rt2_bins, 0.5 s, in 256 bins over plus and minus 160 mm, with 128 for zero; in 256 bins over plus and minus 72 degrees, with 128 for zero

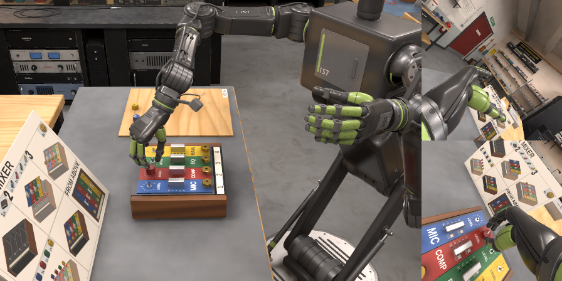R 625 -120 118, -1 2 -100, 100 10 -1, 23, tips 15 27 125, 24 65 126, 7 65 126, -10 40 65, -21 39 59. L 469 256 419, 63 -77 9, -76 -64 -13, 96, tips 15 12 123, 21 -106 124, 4 -106 125, -13 -107 122, -28 -104 102. Base. Camera 1007 710 782, -47 -69 -55, -83 56 2

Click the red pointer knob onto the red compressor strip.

0 128 128 124 128 128 128 171 128 128 128 128 131 128 128 128 128 128 128 128 128 128 128 128 128 128 128 128 128 0 128 128 128 128 128 128 128 128 128 128 128 128 128 128 128 128 128 128
